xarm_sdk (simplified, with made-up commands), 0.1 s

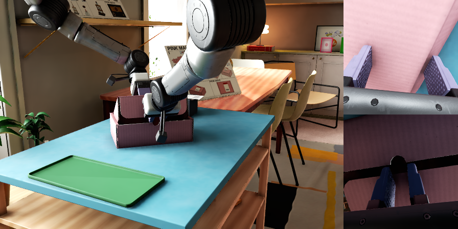R 235 -200 97, 72 38 -57, -47 88 0, 22. L 349 -127 94, -57 -31 -76, 67 36 -65, 80. Base. Camera -698 -441 341, 95 20 -25, 20 -98 0
right.set_servo_cartesian([234.8, -200.0, 97.0, -180.0, 54.9, -152.0])
right.set_gripper_position(201)
left.set_servo_cartesian([349.0, -127.1, 94.1, -139.7, 0.0, 118.2])
left.set_gripper_position(724)
base.move(0.0, 0.0, 0.0)

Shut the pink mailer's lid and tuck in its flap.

right.set_servo_cartesian([234.7, -200.1, 84.8, -179.9, 54.9, -152.0])
left.set_servo_cartesian([345.5, -129.0, 91.0, -143.9, -0.1, 118.2])
left.set_gripper_position(723)
